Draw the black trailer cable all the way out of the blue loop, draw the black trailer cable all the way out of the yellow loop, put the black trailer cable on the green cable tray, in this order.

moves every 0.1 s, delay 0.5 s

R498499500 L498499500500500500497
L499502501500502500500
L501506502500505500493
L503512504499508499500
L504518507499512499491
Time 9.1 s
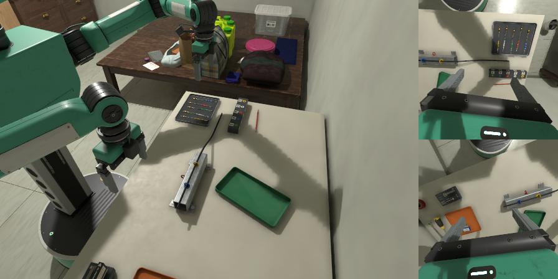C544 R447627354500600501540499592110e370584301 L492623472499600500541500591110e442581551

L505522509499515499500
R499499500 L506524510499517499492
L507526510499518499500
L507527510499518499492
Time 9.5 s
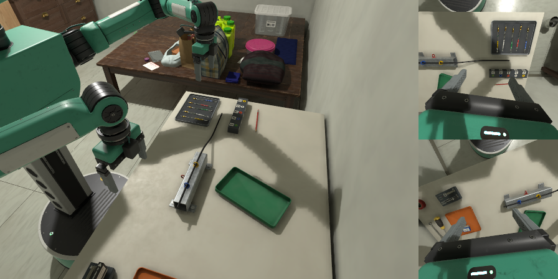C544 R447627354500600500540499592110e370583301 L493625473499600500545500589100e442582551

L506526510499518499500
L506526510499518499491e498509505
L506526510498518499500e499507503
L507526510498518499492
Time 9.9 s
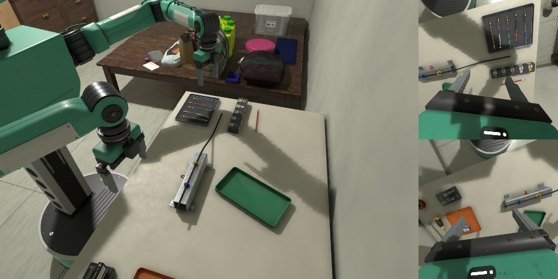C544 R447627354500600500540499592110e370583301 L496636478500600498567501574083e440589555

L507526510499518499500
L506526510499519499491
L506526510499518499500
L506526510499518499493
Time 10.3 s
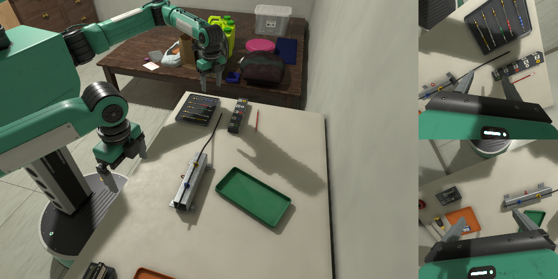C544 R447627354500600500540499592110e370583301 L499647482500600496583502556066e440592557

L506526510499518499500
L507526510499518499495
L506526510499518499500
L506527510498518499497e503507497
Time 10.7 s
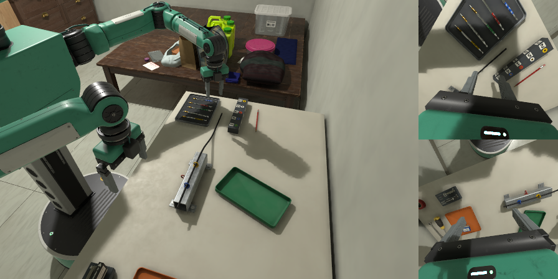C544 R447627354500600500540499592110e370583301 L503659486500600493595502531049e439596559

L506525510498517499500e503504496
L506522509499516499500e504507496
L505517507499513499500e503508496
L502513505499510499500
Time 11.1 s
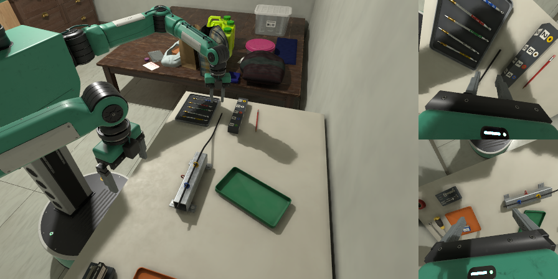C544 R447627354500600500540499592110e370583301 L506671491499600492600502504037e439601559

L501507503500506499500
L500501500
hold
hold
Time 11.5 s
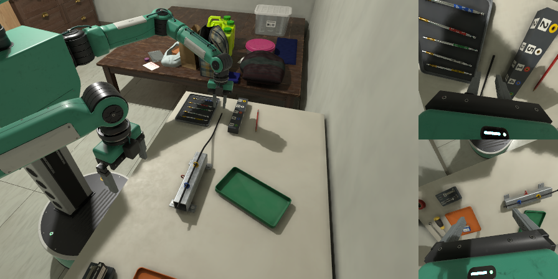C544 R447627354500600500540499592110e370584301 L509682495497599490598501480034e439604559

hold
hold
hold
L498497500
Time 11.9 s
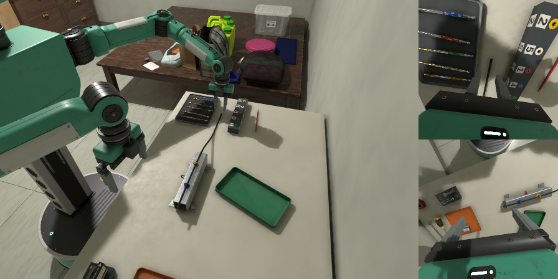C544 R447627354500600500540499592110e370584301 L510685496497599490596500472034e440605558

hold
L498497499
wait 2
L499506498500500500496
L499513495500500500491
L499519493
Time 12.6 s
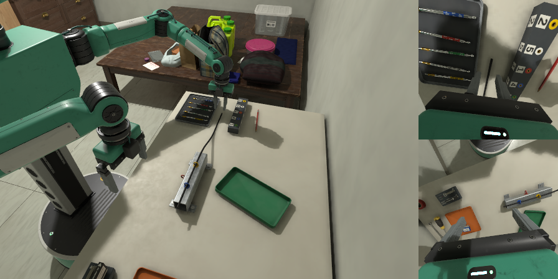C544 R447627354500600500540499592110e370584301 L509685496497599490596500473034e440605559

L499522493
L499520495
L499515497
L498511499
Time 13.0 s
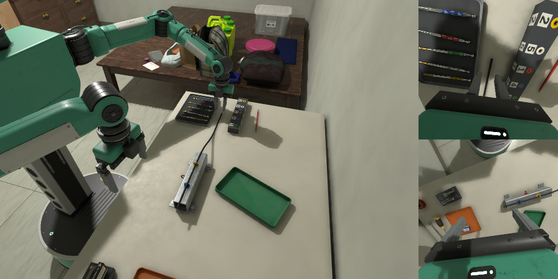C544 R447627354500600500540499592110e370584301 L509688495497599490596500472025e440606558

L498509499
L499509499
L499511500
L499511500500500500500
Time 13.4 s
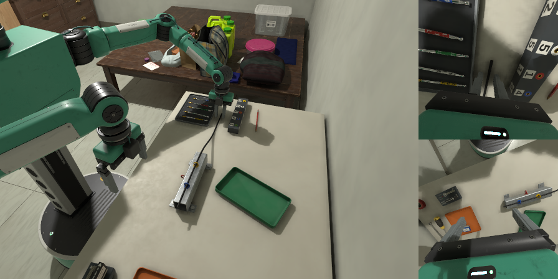C544 R447627354500600500540499592110e370584301 L510696493497599490596500472025e442608555

hold
L498511500
hold
L498510500500500500494
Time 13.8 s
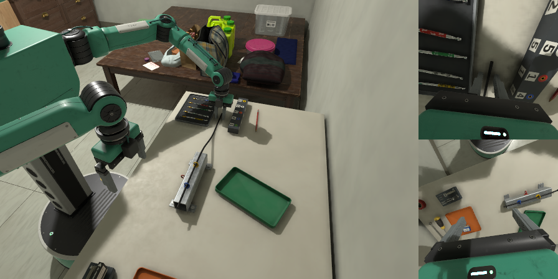C544 R446627354501600500540499592110e370583301 L510697493497599490596500473025e443609554

L498506500e500499499
L499501499499500500477e502497498
L500500499
L499499499499500499500
hold
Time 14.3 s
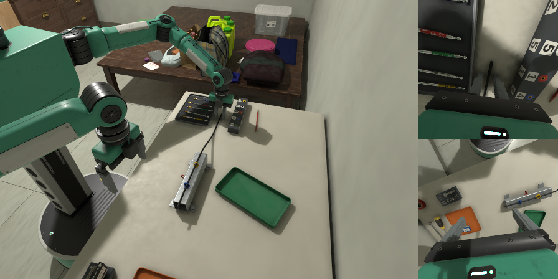C544 R447627354500600501540499592110e370584301 L510697493497600491596500473025e443610554

hold
hold
hold
L500496504501500500500
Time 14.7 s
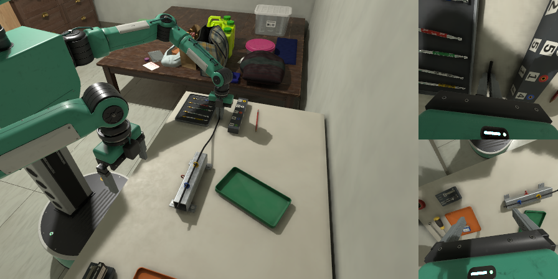C544 R447627354500600501540499592110e370584301 L510697493497599490596500473006e443608554

L501492508
L503487514502500499500
L504483518503500499500
L505479522504500499500
L506477525504500499500
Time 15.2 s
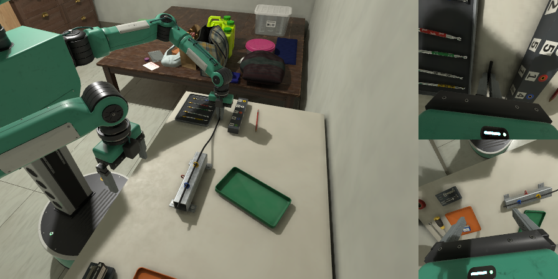C544 R447627354500600500540499592110e370584301 L510697493497599490596500473006e443608554

L507476527504500499500
L508475528504500499500
L508475530504500499500e494492506
L508475531504500498500e494490506
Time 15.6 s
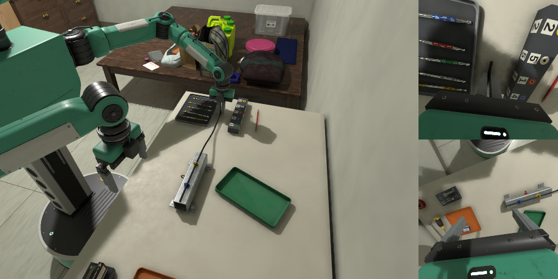C544 R447627354500600500540499592110e370584301 L512690501498600494596500472006e440606558

L508475533504500499500
L508474534504500499500
L509472534504500499500
L509472534505500499500
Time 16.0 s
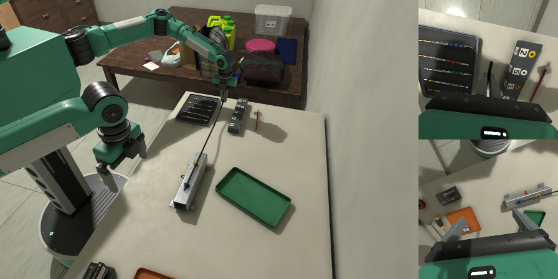C544 R447627354500600500540499592110e370584301 L515682512500600499596500472006e438605561

L508474532504500499500
L507477528504500498500
L505481521
L503486515502500499500
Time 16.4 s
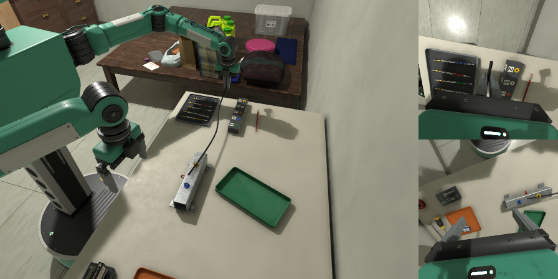C544 R447627354500600500540499592110e370584301 L520669528502600505596500472006e434601565

L501492507
L499496502501500500500
hold
hold
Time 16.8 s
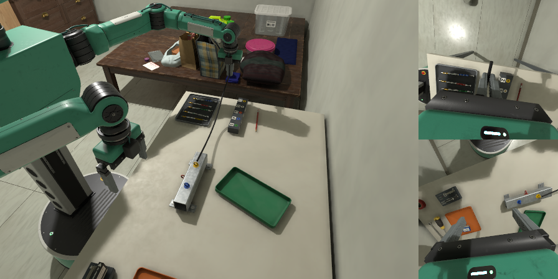C544 R447627354500600500540499592110e370584301 L523660540503599510596500472006e432600566

L499499499
L499498499
L498492498499500500500
L497485496498500499500
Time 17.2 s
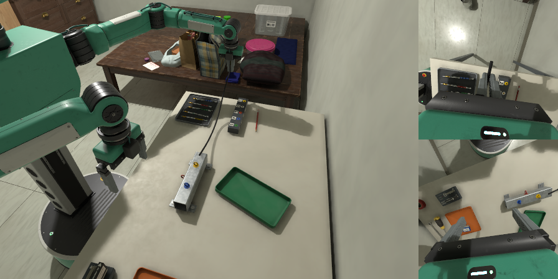C544 R447627354500600500540499592110e370584301 L524658542504599512596500472006e432599566

L497479494497500499500
L497475493496500499500e500492499
L496470491496500499500
L495465489495500498500
L494460485494500498500
L494456482493500498500
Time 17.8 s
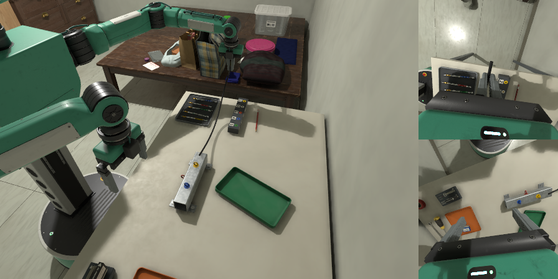C544 R447627354500600500540499592110e370584301 L523656541504599510596499472006e432599567

L493452479493501498500
L492450477493501498500e501488496
L491449474493500497500e504486494
L491451472493500497500e504486493
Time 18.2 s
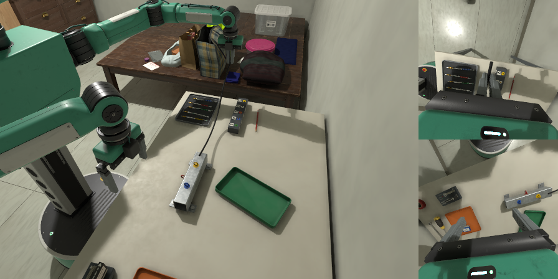C544 R447627354500600500540499592110e370584301 L522642537507600503596494472006e430595568

L490452470493500497500e506486491
L490453468493500497500e506485490
L489455466493500498500e506485489
L488456464493500498500
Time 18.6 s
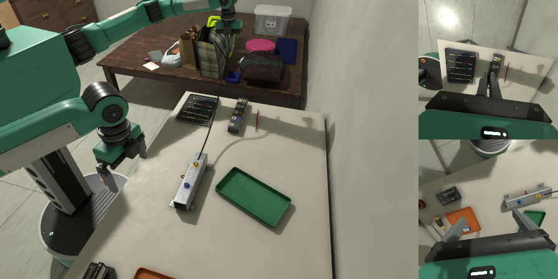C544 R447627354500600500540499592110e370583301 L520621528510599493595488473006e430591567

L488456463494500497500
L488458464494500497500
L491459463494500497500
L494462463494501497500e510480480
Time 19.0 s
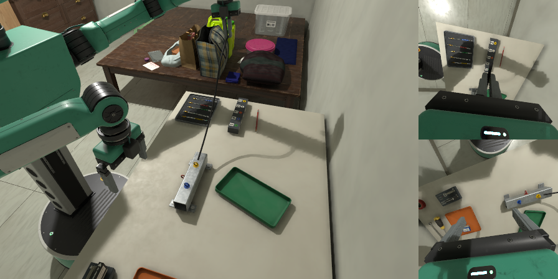C544 R447627354500600500540499592110e370584301 L517604517514598484595482474006e431586565

L500465463495502497500e510479477
L505469464495502496500
L511474465495502496500
L516479466496503495500
